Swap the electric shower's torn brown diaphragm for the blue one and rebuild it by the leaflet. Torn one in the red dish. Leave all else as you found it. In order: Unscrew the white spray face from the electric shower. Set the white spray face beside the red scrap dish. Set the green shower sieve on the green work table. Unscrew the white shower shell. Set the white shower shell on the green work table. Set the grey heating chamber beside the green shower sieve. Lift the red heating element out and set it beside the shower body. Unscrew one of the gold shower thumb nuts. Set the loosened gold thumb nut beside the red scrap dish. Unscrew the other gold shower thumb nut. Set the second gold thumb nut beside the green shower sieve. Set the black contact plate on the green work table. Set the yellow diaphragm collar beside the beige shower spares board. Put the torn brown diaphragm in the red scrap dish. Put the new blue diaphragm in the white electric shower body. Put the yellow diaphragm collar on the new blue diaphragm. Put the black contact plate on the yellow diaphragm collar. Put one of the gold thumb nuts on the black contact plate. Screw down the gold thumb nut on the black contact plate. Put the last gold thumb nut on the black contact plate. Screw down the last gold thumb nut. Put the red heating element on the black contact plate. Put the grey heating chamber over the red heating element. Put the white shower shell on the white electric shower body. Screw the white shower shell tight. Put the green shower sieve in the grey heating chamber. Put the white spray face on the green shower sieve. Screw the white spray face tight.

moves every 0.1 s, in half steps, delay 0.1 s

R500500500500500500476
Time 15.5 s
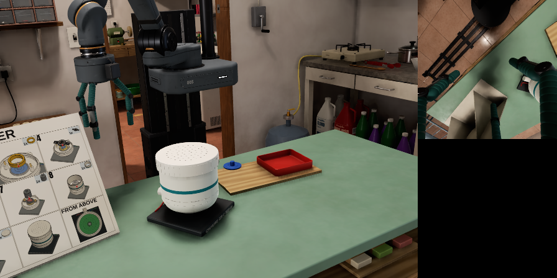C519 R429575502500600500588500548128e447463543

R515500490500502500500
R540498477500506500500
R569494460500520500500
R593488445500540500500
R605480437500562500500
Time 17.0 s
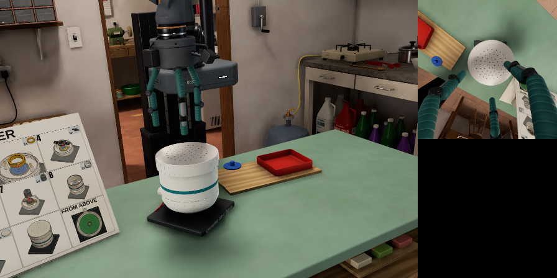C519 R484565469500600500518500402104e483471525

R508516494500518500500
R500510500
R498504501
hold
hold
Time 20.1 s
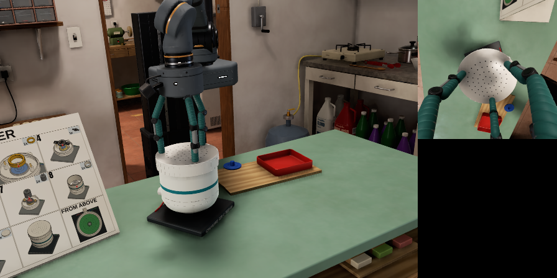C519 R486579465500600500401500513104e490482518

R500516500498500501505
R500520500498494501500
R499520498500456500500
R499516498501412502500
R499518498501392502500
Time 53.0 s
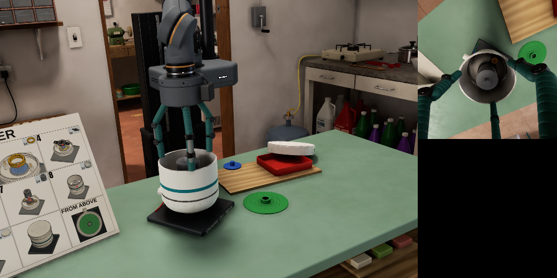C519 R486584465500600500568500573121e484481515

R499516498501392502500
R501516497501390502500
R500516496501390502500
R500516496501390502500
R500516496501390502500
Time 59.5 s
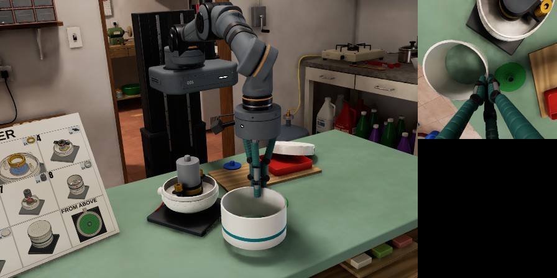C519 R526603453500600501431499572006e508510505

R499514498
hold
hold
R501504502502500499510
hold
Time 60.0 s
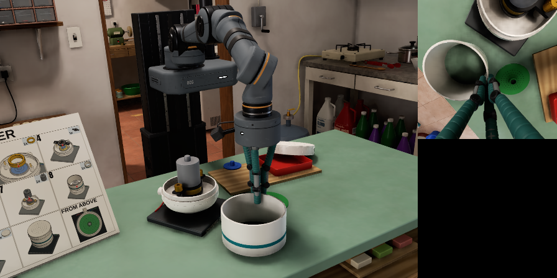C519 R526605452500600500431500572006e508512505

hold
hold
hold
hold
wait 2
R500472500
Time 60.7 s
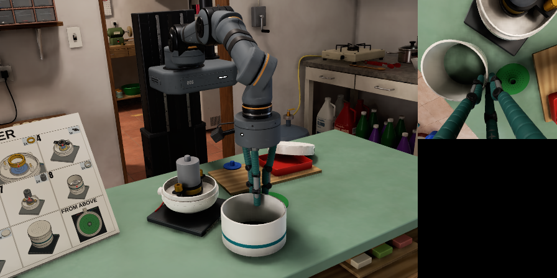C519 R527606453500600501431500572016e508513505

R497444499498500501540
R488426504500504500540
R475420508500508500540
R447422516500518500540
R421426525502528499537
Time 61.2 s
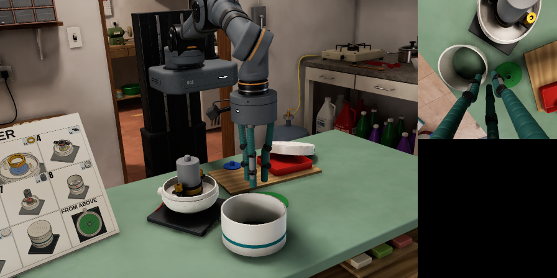C519 R524591453500600499433501574033e505501507

R401438531502534499500
R393450533503538501500
R395466532503538501500
R401478531503536501500
R422494524503526501500
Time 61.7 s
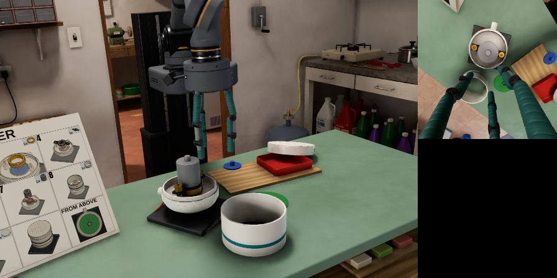C519 R498575461501600499459501591070e489481516

R452506516503516501500
R477512507503510501500
R494512501
R500508500
hold
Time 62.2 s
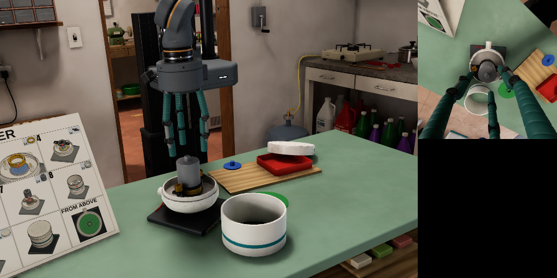C519 R486576465501600500473500596070e481478518

hold
hold
R500518500
R500538500
R500544500
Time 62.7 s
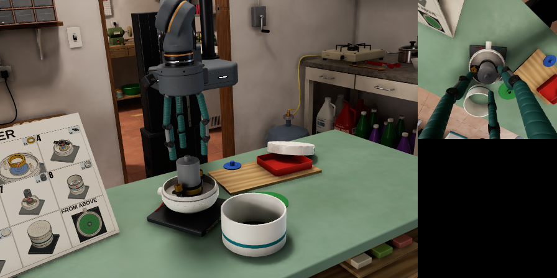C519 R486579465500600500473500596070e481479517

R500542500
R500530500
R500520500498498501476
R500510500
hold
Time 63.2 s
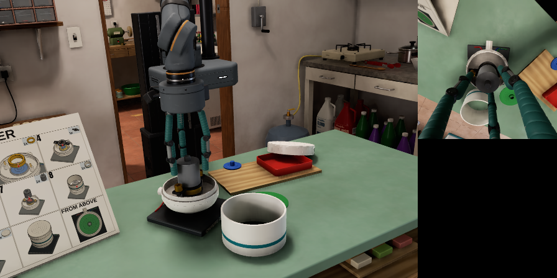C519 R486588465500600500472500596068e482483514

hold
hold
hold
hold
hold
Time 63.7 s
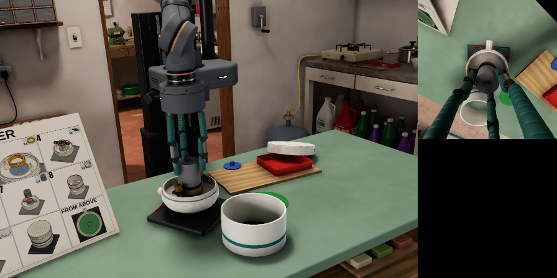C519 R486588465500600500472500596053e482483514

R500482500500498500490
R500462500
R500442500
R501432502
R506442504
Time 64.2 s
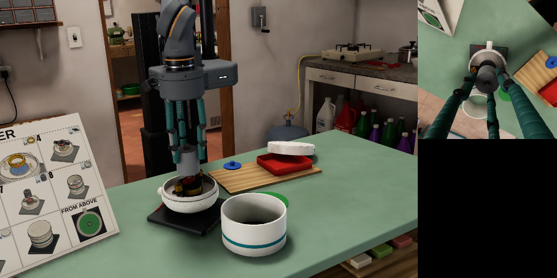C519 R486578465500600499472500596053e482479517

R519460506
R548484516
R577502528
R598518537
R606526540
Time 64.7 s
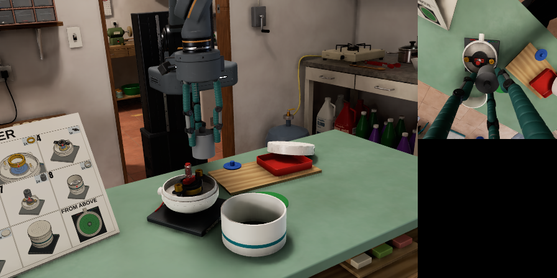C519 R499572469500600500472500596053e487475521

R606536540
R606542540
R605546538
R603548539
R601554538
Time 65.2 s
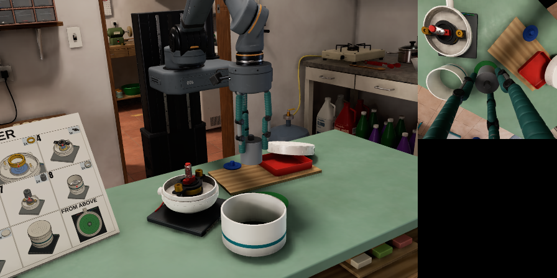C519 R528583480499600500472499596053e506477524

R597558535499500498500
R591566532
R581572530
R556568521
R531560511
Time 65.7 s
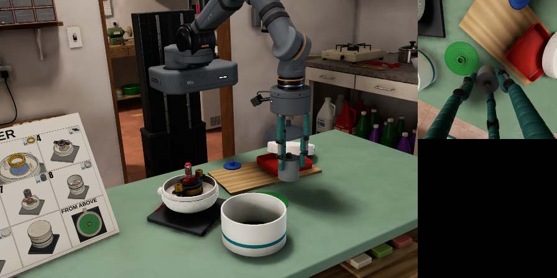C519 R553602489499600500472499596053e526487524

R509542504
R500524500
R497510499
hold
hold
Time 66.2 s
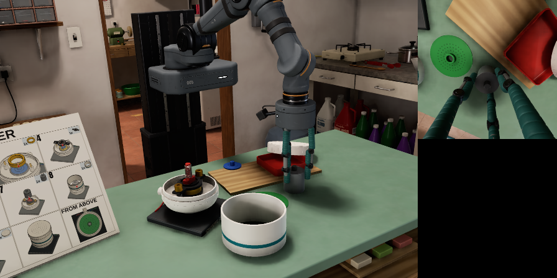C519 R555610490500600500472500596053e531493522

R499502498500500500510
R499502498500500500509
hold
R500500500
hold
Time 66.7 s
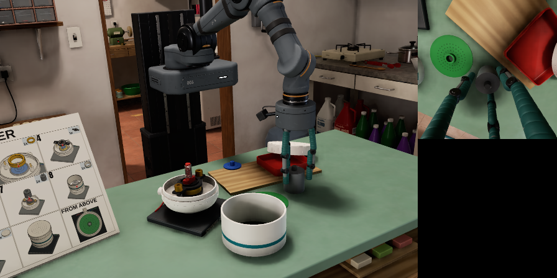C519 R555610490500600500472500596062e531494522

hold
hold
R500474500
R499448498
R497438499
R492442497500500500468
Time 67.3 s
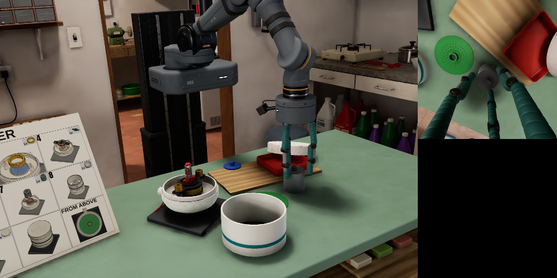C519 R555604490500600500472500596062e529490524

R469444489
R444448479
R417450471
R402454463
R396458459
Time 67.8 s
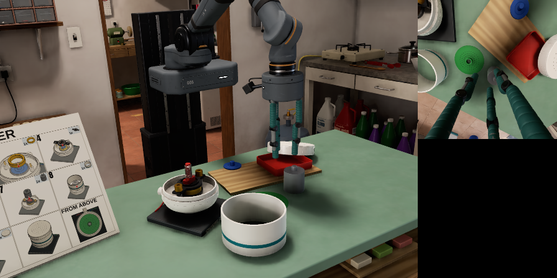C519 R543589486500600499472501596042e518480526

R394462460503502501500
R392468461
R392472461
R391476459
R391480459
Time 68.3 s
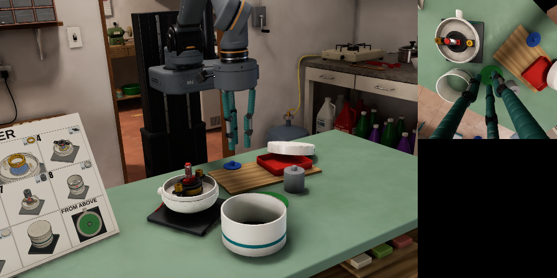C519 R517580476501600500472500596030e498475523

R397488461
R407498464
R434510476
R460516484
R483516493
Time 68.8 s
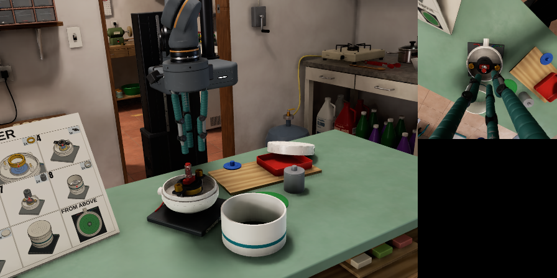C519 R488577465501600501472500596030e483478518

R495512498
R500508500
hold
hold
hold
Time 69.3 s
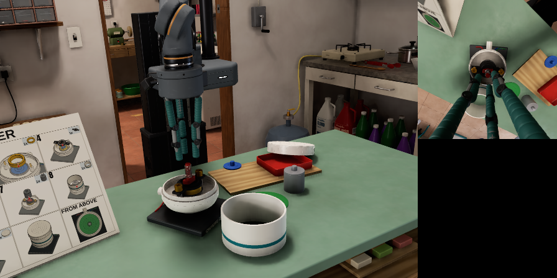C519 R486579464500600500472500596030e481480516

R501518502
R501538502
R503544501498502501500
R502540499
R501530502500500500500
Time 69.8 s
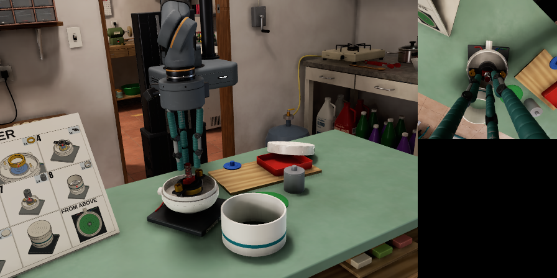C519 R486587465500600500473500596030e482482515

R498520501500500500477
R499510498500498500500
hold
R500500500
hold
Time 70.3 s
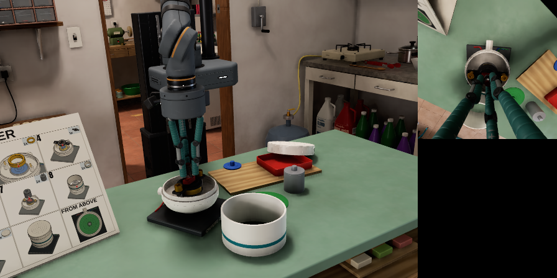C519 R486591465500600500472500596016e482484513

hold
hold
hold
R500482500
R500464500500502500500
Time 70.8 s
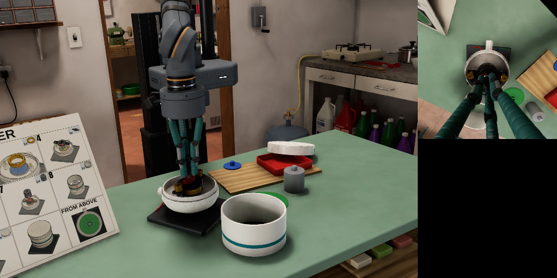C519 R486591465500600500472500596014e482484513

R496458509500518500500
R489464519500540500500
R482474530500568500500
R475482540502592499500
R473490543502600499500
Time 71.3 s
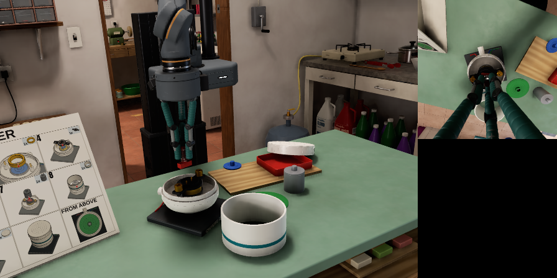C519 R483581470500600499512501599014e481477519

R473498543502602499500
R475504542501602502500
R475510544501602502500
R474516545501602502500e502490517
R473524543502600499500e499496512
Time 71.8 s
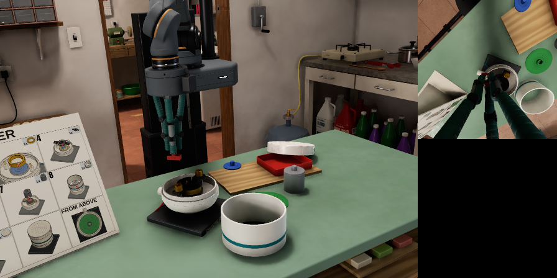C519 R476582482500600499589500546014e479471526

R473538543502600499500
R475552542501600502500
R476576537501590502500
R481594532500576500500
R488592520498548501500
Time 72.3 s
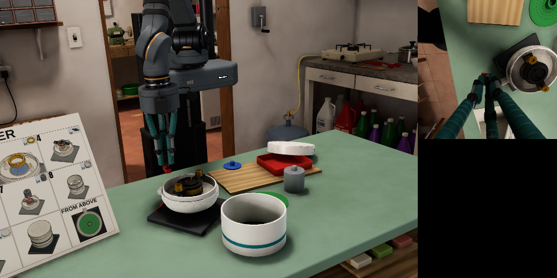C519 R469598493500600501591500458014e477473525

R496574509498520501500
R499548503
R500526500
R500512500
R500504500500502500500
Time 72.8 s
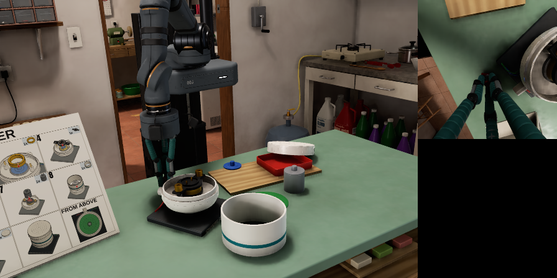C519 R468613495500600500583500445014e473484516

hold
hold
R500500500500500500510
R500500500500498500509
hold
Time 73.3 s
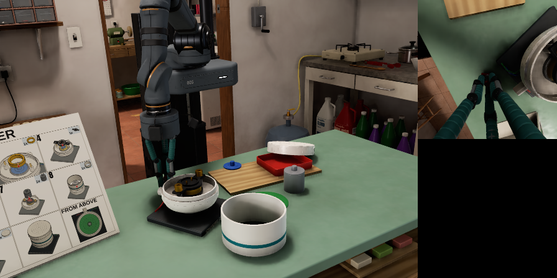C519 R468613495500600500583500444015e473485516

hold
hold
hold
R500474500
R502444499500504500505
R504424495500516500500
